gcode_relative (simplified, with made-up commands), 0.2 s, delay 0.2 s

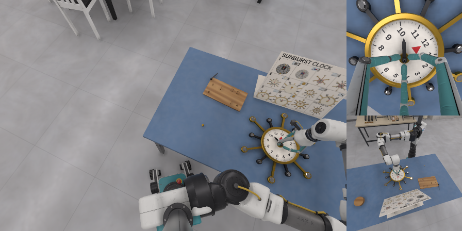R 164 -650 869, 0 0 -100, -24 -97 0, 21, tips 0 -17 199, 15 8 199, -15 8 199. Base. Camera 132 -24 1756, 35 -7 -93, -22 -98 -1

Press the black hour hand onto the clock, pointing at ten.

G91 G1 X0.3 Y0.1 Z0.7 A0.0 B0.0 C0.0 S23.5
